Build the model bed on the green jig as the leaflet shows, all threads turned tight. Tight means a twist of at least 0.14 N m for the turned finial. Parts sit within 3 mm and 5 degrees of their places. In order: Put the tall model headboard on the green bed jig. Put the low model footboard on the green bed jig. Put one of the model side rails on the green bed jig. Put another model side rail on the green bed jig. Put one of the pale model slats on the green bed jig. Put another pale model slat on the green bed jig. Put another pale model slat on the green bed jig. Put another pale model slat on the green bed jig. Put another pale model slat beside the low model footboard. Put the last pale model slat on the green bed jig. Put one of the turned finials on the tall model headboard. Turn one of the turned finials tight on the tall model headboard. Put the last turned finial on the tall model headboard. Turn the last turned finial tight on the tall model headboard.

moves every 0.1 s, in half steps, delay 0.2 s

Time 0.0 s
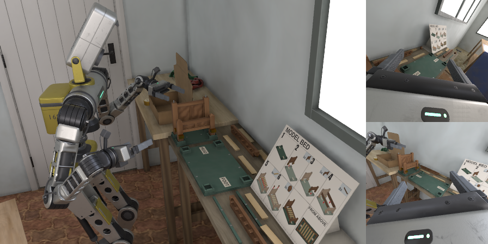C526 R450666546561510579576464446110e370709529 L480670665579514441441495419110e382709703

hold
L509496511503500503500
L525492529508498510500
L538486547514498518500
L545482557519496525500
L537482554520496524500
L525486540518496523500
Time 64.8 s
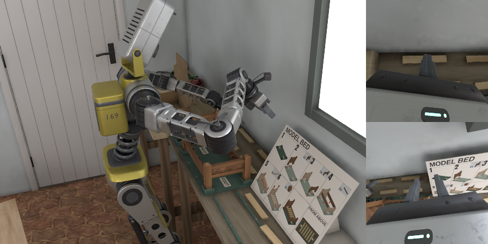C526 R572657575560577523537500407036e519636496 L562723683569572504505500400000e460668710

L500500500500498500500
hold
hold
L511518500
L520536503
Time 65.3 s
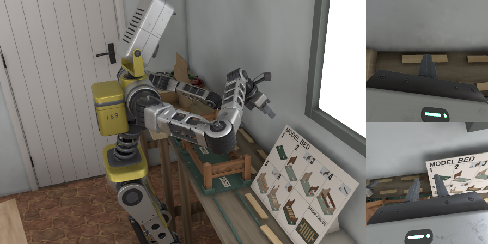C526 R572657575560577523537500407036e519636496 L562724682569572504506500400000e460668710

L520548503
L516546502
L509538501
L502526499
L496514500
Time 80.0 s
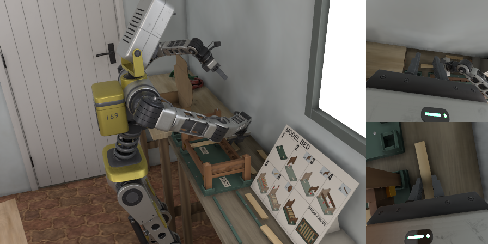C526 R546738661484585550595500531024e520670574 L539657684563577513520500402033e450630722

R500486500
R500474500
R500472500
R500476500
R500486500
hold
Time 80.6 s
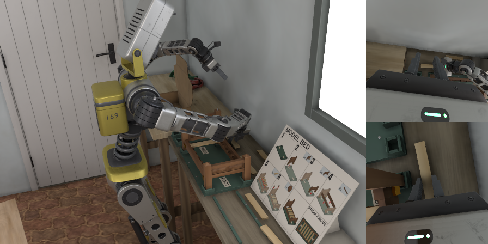C526 R545733661484585550595500531024e522668572 L539657684563577513520500402033e450630722

hold
R506484493500512500500
R512468487497526499500
R513450478497540499500
R508438471498548501500
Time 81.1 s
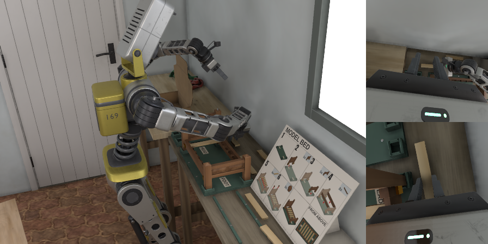C526 R546730661485585551596500528024e523667569 L539657684563577513520500402033e450630722

R499434466498552501500
R488438464496554501500
R472444462494556502500
R459452458495556504500
R448462456497554503500
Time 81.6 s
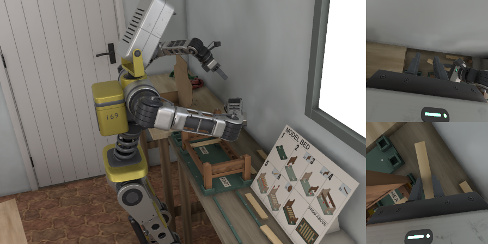C526 R547715653509586550599499484024e531658554 L539657684563577513520500402033e450630722

R439472456497554503500
R433484456497556503500
R428494456495556504500
R426502455495554504500
R424510455497554503500
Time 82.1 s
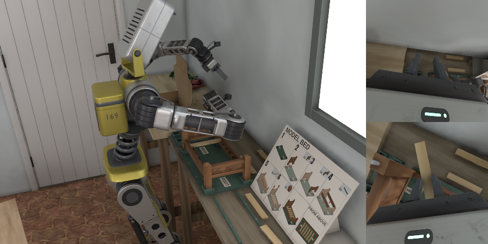C526 R533705641530588538579500438024e532656550 L539657684563577513520500402033e450630722

R426518456497554503500e483530537
R432524460498552505500e484516541
R452526472497540503500e491502536
R471526482497528503500e497494525
R487518490499514503500e499494513
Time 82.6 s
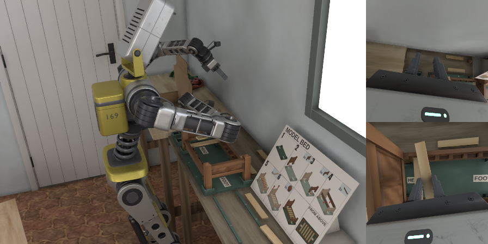C526 R513708629541589518540500408024e529662558 L539657684563577513520500402033e450630722

hold
L500500500
R501498502500500500500
R501502502
R500512500
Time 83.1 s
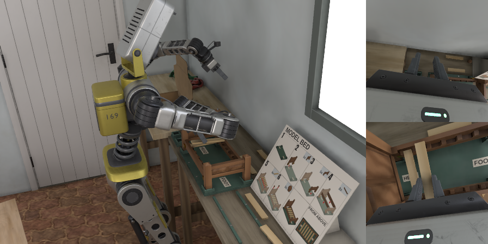C526 R510712627542590512528500404024e529661561 L539657684563577513520500402033e450630722

R498522501e501496502
R501526502e502490506
R501524502e502492506
R505516502e501496502
R508506503
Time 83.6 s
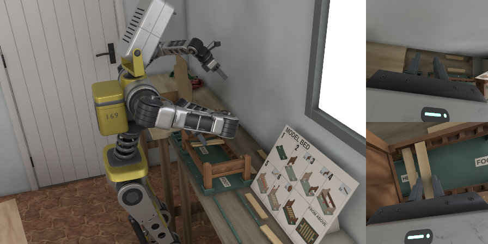C526 R510716627542590512528500404024e529661562 L539657684563577513520500402033e450630722

R505504502501500497500
R500506500502500495500
R500508500501500493500
R500510500501500493500
R500510500501500493500
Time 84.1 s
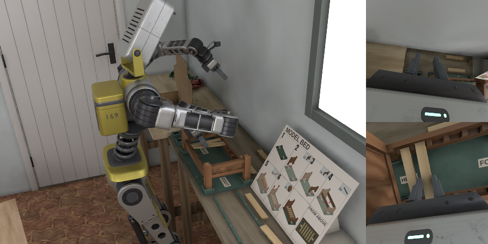C526 R511718627544589513528500404024e528660562 L539657684563577513520500402033e450630722

R500510500502500495500
R498508501502500495500e499498507
R497510499502500495500e500492511
R497510499502500495500
hold
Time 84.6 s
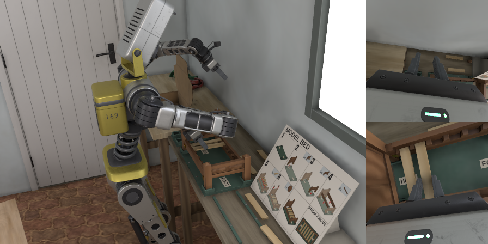C526 R511720627549586514527500404024e528661564 L539657684563577513520500402033e450630722

hold
hold
R500502500499500503510
R500502500499500503508
hold
